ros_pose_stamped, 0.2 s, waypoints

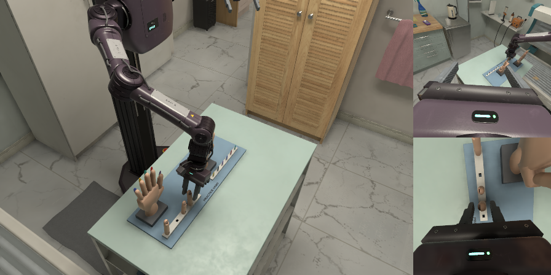R 547 -415 86, -2 -34 -94, -100 3 1, 37. L 416 217 518, 64 -64 -41, -69 -72 5, 110. Base. Camera 968 -987 1107, -36 60 -71, 86 52 0
right_pose: {position: {x: 0.5470, y: -0.4146, z: 0.0862}, orientation: {x: 0.685, y: -0.708, z: 0.119, w: 0.128}}
right_gripper: {position: 0.0367}
left_pose: {position: {x: 0.4161, y: 0.2172, z: 0.5181}, orientation: {x: 0.784, y: -0.301, z: 0.496, w: 0.221}}
left_gripper: {position: 0.1100}
base: {forward: 0.0000, left: 0.0000, turn_left: 0.000}

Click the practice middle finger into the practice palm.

right_pose: {position: {x: 0.5475, y: -0.4178, z: 0.0784}, orientation: {x: 0.685, y: -0.707, z: 0.120, w: 0.126}}
left_pose: {position: {x: 0.4158, y: 0.2172, z: 0.5182}, orientation: {x: 0.784, y: -0.301, z: 0.496, w: 0.221}}
base: {forward: 0.0000, left: 0.0001, turn_left: 0.000}
